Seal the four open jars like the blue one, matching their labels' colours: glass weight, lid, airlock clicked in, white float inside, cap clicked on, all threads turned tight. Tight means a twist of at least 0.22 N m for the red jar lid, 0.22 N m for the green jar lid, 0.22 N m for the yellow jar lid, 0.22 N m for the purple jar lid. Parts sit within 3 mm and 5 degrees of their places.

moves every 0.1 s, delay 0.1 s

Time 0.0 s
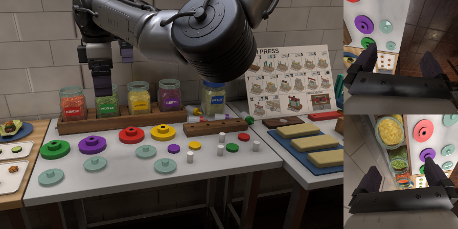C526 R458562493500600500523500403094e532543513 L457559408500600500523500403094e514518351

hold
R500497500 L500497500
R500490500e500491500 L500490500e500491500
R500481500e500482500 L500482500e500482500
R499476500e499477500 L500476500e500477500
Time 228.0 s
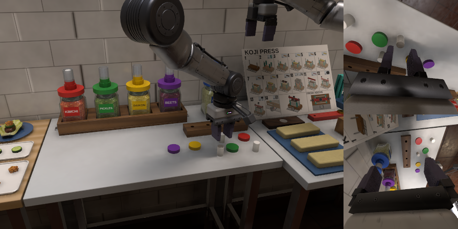C526 R575544497500600499532500405094e640525455 L539612439500600500408500460032e489517396

L500516500
L500520501
L500519501
L500515500
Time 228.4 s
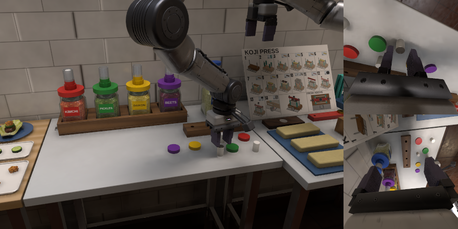C526 R575544497500600499532500405094e640525455 L539619439500600500408500460032e492519398

L500510500
L500505500e500502505
hold
hold
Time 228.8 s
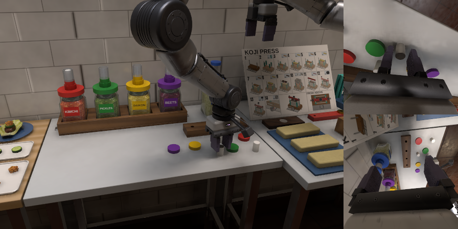C526 R575544497500600499532500405094e640525455 L539622439500600500408500460032e493520400

L500500499
L500500499500501500484
L500500500
hold
hold
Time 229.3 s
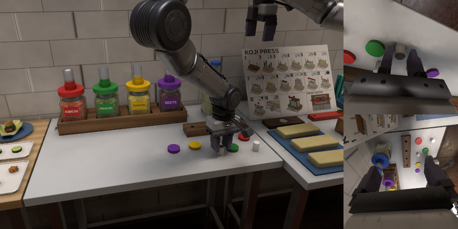C526 R575544497500600499532500405094e640525455 L539622439500600500408500461032e493520400

hold
hold
hold
hold
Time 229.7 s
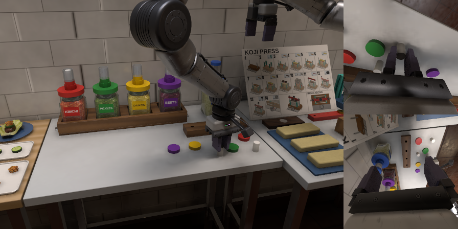C526 R575544497500600499532500405094e640525455 L539622439500600500408500461020e493520400

L500499500
L500492500
L499483500
L491466504
L482452509
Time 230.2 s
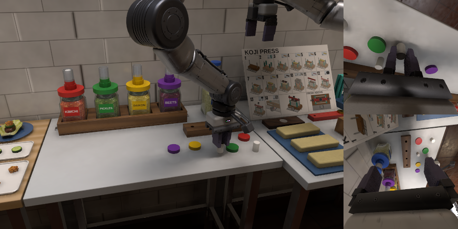C526 R575544497500600499532500405094e640525455 L538614440500600500408500461020e489518397

L469448516e462477496
L460452521e458476502
L453458526e459475506
L449462527e460473508
